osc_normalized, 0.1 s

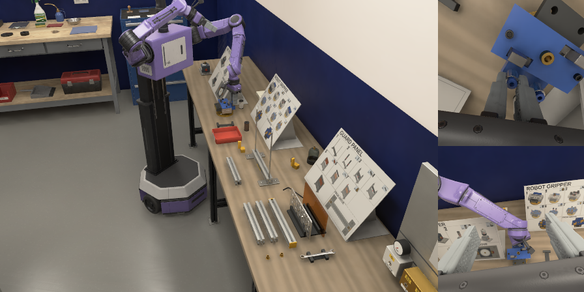R 389 48 560, 47 67 -57, 82 -57 0, 94. L 462 156 84, 0 0 -100, -94 33 0, 17. Base. Camera 1741 -1558 1138, -53 65 -54, 78 63 -2

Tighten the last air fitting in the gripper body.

[0.000, 0.000, 0.000, 0.000, 0.000, 0.000, -1.00, 0.008, -0.008, 0.000, 0.001, 0.000, -0.360, 0.99, 0.000, 0.000, 0.000]
